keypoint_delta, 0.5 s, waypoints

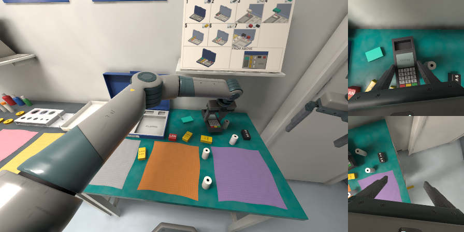R 511 337 286, 9 99 14, 86 0 -52, 128. L 230 475 528, -2 94 34, 100 0 7, 78. Base. Head 6 40. Camera 546, 0 65 76, 100 0 0

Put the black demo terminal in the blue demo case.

R500500500 L470476452490501500510500503 B500500500 E500499
